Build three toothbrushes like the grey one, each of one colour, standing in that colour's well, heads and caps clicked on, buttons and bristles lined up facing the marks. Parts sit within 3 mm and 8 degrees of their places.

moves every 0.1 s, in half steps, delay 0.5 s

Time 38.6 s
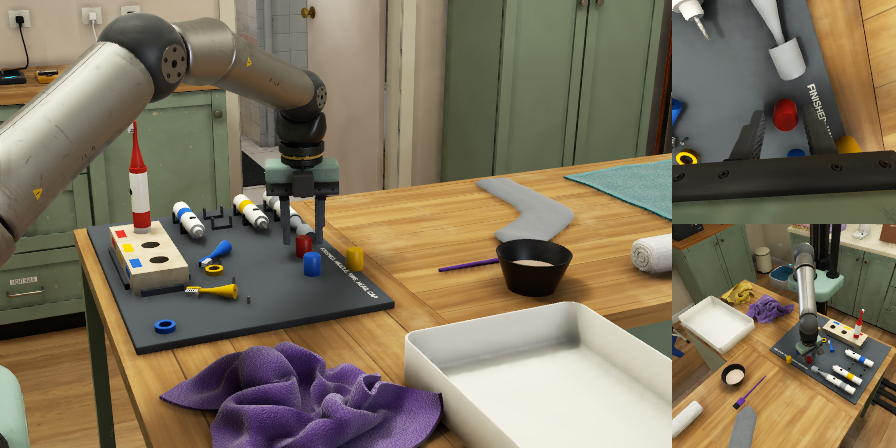C520 R487623567500600500600500508040e446538491

hold
hold
hold
hold
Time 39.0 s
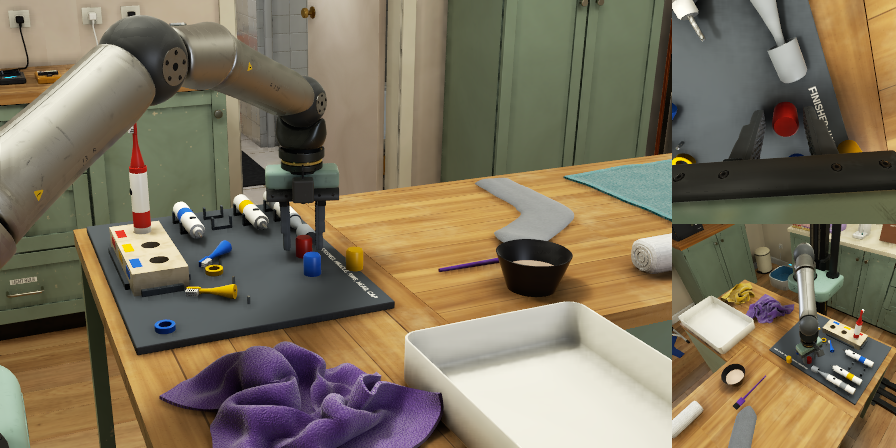C520 R487624568500600500600500508040e446539491

R500490500500504500500
R498474500500510500500
R488454501500520500500
R478440503500530500500
R468434502500534500500
R458432504500534500500
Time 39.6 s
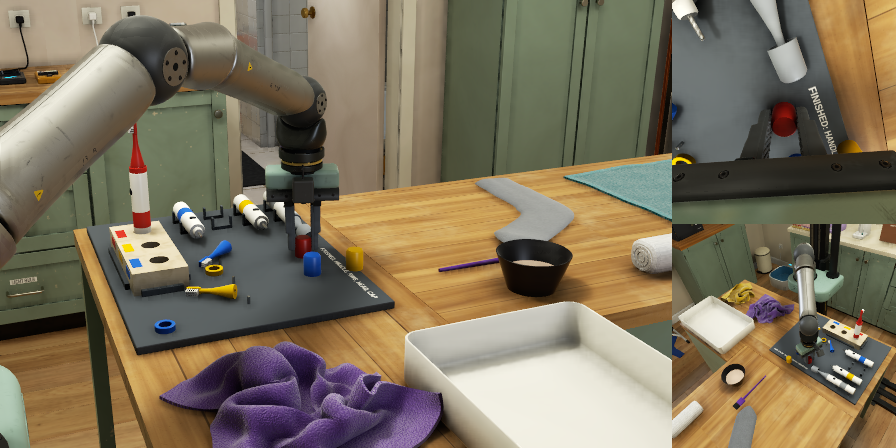C520 R487624567500600500600500508025e446539491

R452432503500536500500
R446432505500536500500
R444434503500536500500
R442438503500536500500
